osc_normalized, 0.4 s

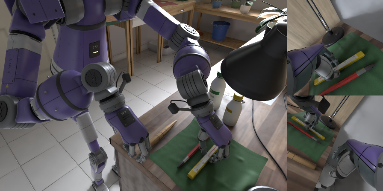R 476 -181 241, 0 0 -100, 100 -3 0, 35, tips 15 22 124, 24 72 126, 6 71 125, -10 40 66. L 616 -9 189, 0 0 -100, -100 2 0, 13, tips 15 -33 124, 24 -61 125, 6 -61 125, -10 -43 56. Base. Camera 730 -407 675, -56 58 -59, 71 70 0

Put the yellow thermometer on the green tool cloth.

[0.000, 0.000, 0.000, 0.000, 0.000, 0.000, 0.29, 0.000, 0.000, 0.000, 0.000, 0.000, 0.000, 0.000, 0.000, 0.000, 0.000, 0.000, 0.000, 0.000, 0.000, 0.000, 0.000, 0.000, 0.000, 0.64, -0.013, 0.110, 0.026, 0.009, -0.067, 0.014, 0.001, -0.062, 0.015, 0.000, 0.000, 0.000, 0.000, 0.000, 0.000]
